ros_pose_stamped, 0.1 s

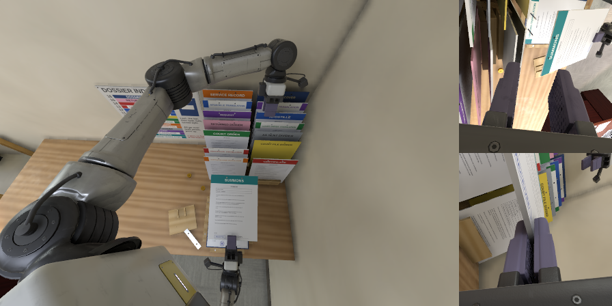R 204 26 188, 73 60 32, -25 -21 95, 4. L 601 202 531, -27 -23 -93, -72 -59 36, 31. Base. Head 42 62. Camera 208 43 951, 35 31 -88, 67 -74 0
right_pose: {position: {x: 0.2044, y: 0.0263, z: 0.1881}, orientation: {x: 0.249, y: 0.525, z: 0.735, w: 0.348}}
right_gripper: {position: 0.0036}
left_pose: {position: {x: 0.6008, y: 0.2020, z: 0.5314}, orientation: {x: 0.889, y: -0.420, z: -0.077, w: 0.164}}
left_gripper: {position: 0.0306}
base: {forward: 0.0000, left: 0.0000, turn_left: 0.000}
head: {pan: 0.732, tilt: 1.081}

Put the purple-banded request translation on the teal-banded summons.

right_pose: {position: {x: 0.1756, y: 0.0167, z: 0.1430}, orientation: {x: 0.275, y: 0.578, z: 0.695, w: 0.328}}
right_gripper: {position: 0.0000}
left_pose: {position: {x: 0.6411, y: 0.2249, z: 0.5305}, orientation: {x: 0.900, y: -0.425, z: -0.042, w: 0.092}}
left_gripper: {position: 0.0458}
base: {forward: -0.0001, left: -0.0001, turn_left: 0.000}
